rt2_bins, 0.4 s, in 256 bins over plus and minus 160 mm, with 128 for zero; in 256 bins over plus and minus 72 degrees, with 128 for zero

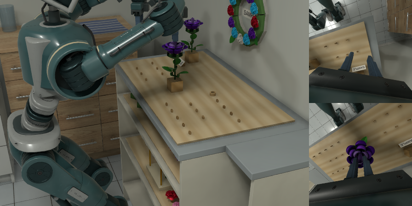R 468 -11 228, 0 0 -100, 31 95 0, 16. L 445 324 179, 1 -1 -100, 54 84 0, 41. Base. Camera -158 -1390 713, 32 83 -45, 93 -37 -2

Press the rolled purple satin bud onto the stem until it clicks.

0 128 128 122 128 128 128 233 128 128 128 128 128 128 160 128 128 128
